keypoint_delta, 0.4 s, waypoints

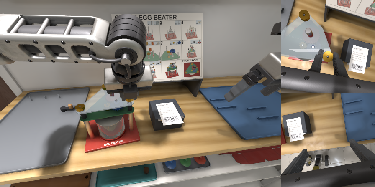R 293 194 255, -7 94 34, 98 0 20, 110. L -37 236 298, -7 90 44, 98 0 17, 26. Base. Camera 420, 0 60 80, 100 0 0

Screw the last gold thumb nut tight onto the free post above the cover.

R500500500 L500504500515500502484500496 B500500500
